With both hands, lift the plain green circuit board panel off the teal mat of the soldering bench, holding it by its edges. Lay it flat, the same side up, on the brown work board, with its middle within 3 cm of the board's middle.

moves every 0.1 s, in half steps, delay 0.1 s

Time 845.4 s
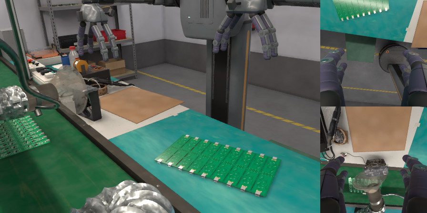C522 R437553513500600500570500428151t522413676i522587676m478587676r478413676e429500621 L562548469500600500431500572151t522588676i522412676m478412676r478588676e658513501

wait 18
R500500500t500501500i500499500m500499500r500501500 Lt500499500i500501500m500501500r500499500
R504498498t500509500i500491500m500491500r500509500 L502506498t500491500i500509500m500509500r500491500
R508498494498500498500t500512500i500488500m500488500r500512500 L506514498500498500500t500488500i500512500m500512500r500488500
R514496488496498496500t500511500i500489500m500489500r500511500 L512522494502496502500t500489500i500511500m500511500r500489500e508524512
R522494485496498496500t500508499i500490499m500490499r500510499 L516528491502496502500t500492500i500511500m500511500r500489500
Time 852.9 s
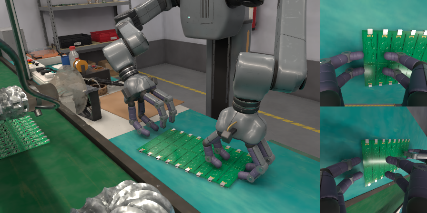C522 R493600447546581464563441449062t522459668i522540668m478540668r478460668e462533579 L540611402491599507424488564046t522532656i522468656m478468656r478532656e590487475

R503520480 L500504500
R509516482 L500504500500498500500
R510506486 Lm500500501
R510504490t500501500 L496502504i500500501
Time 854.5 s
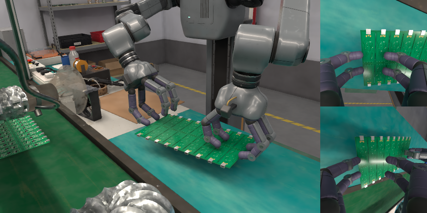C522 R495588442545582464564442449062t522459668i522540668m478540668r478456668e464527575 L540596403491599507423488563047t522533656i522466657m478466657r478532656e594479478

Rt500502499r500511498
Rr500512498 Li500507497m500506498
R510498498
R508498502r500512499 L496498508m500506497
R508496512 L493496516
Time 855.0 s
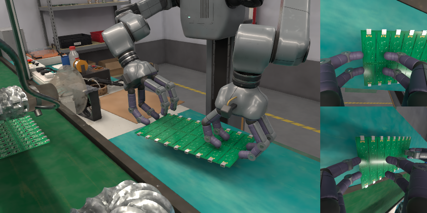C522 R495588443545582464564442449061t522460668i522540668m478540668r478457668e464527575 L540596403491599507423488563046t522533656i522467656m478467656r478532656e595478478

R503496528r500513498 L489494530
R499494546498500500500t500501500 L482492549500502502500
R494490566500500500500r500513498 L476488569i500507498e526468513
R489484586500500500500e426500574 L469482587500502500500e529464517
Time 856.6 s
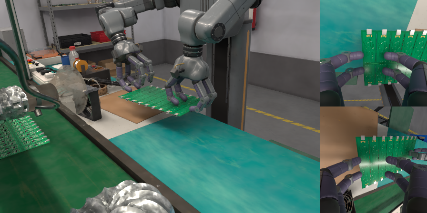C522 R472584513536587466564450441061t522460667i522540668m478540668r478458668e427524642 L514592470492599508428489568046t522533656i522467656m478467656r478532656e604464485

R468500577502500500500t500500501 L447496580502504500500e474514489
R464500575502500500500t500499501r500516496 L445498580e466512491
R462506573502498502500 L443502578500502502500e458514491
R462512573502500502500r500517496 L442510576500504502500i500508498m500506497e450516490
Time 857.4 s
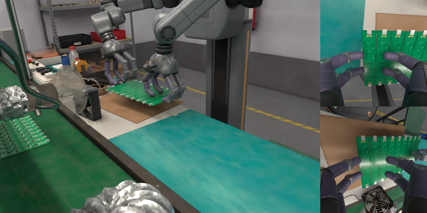C522 R454590542533589468563454438061t522460668i522540668m478540668r478458668e430519673 L494597498492599508430489571046t522533656i522468656m478468656r478532656e585471481

R489540522504500502500r500517496 L473538529e456518499
R498542512508498506500 L481538521500502502500
R504538502510498510500r500517496 L486532514
R510532494510498512500t500500499 L492526508
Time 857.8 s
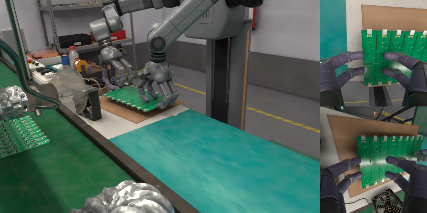C522 R450600547528592473565461434061t522460668i522540668m478540668r478459668e430521672 L490606503492599508431489572046t522533656i522468656m478468656r478532656e577475481

R514526492510498512500t500501499 L494520504
R512520492508498510500 L494516504
R510514494504498506500t500500501 L494510504
Rt500499501r500517496 Li500507498
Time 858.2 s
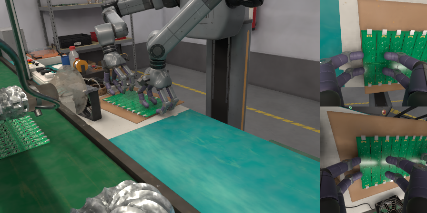C522 R451605547521596479567471432061t522460667i522540668m478540668r478459667e429523667 L490610503492599508431488571045t522533656i522468655m478468655r478532656e575476481

L494502506
Lm500505498
Rt500498501
R508502496500498500500t500496506i500504505m500504505r500514504 Lt500504506i500499512m500497512r500508511
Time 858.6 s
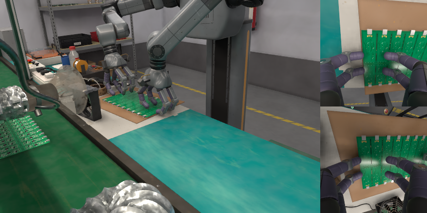C522 R451605547520596480567472432061t522460667i522540668m478540668r478460667e429523667 L490610503492599508431488571045t522532656i522468655m478468655r478532656e575476481

R504502500504498504500t500496507r500513505 Lt500506510i500497513m500495513e500508498
R500504504508496506500t500495506r500513505 L494502506i500496514m500494514
R498508504508498508500r500511502 L498510502t500503505i500496509m500494509
R498502502508498506500r500507501 L504510496t500505504i500496507m500494507
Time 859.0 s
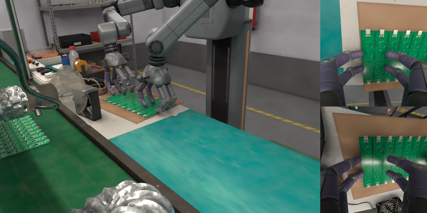C522 R450604548513598486570481431067t522458674i522544673m478544673r478466674e429523664 L489607504492599507431490572054t522539667i522466668m478463669r478540667e575475481

R500492502508498506500t500495501r500503500 L512508488t500502501i500495505m500493505
R500470502506500504500r500500499 L517486483t500504506i500488511m500489509r500506509
R500440502504500504500t500500499r500496500 L519452481t500509507i500477511m500479509r500511509
R500418502t500492501i500509503m500509503r500482502 L514420484i500485504m500484505r500511506
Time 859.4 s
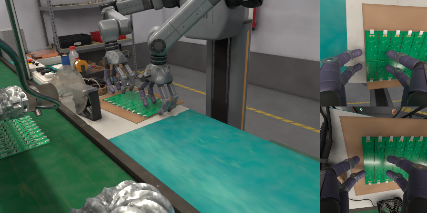C522 R449595549510599490570486430071t522455674i522545673m478545673r478466674e428521663 L492600500491599508431488572079t522547674i522449679m478447679r478549675e582473481

R500406504t500489501i500512503m500512503r500477502e496464502 L512404488t500506503i500494499m500495499r500506502
R498408504 L510406490t500504501i500500497m500502497
R500416500 L506416490
R502432496 L504434494t500501500
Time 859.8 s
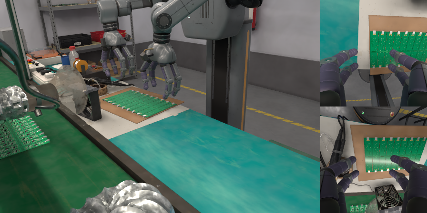C522 R449578549510599490570486430092t522444675i522556676m478556676r478445676e427515664 L494582498491599508431488572085t522552676i522448676m478447676r478553676e594466483

R502450496 L502454496e520490505
R500472500 L500472498e512498500
R500488500
L500498500
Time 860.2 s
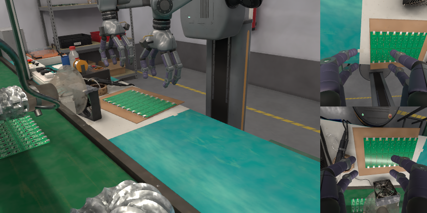C522 R450570549510599490570486430093t522444675i522556676m478556676r478444676e427512663 L495575498491599509431488572086t522552676i522448676m478447676r478553676e597465483

hold
R500502500
hold
hold
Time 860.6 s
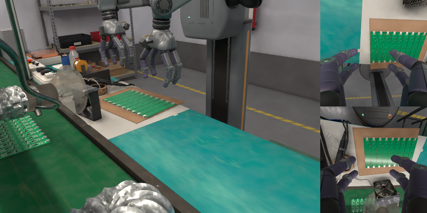C522 R450570549510599490570486430093t522444675i522556676m478556676r478444676e427513663 L495575498491599509431488572086t522552676i522448676m478447676r478553676e597465483

hold
hold
hold
hold
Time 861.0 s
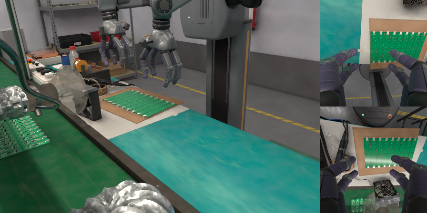C522 R450570549510599490570486431093t522444675i522556676m478556676r478444676e427513663 L495575498491599509431488572086t522552676i522448676m478447676r478553676e597465483

done
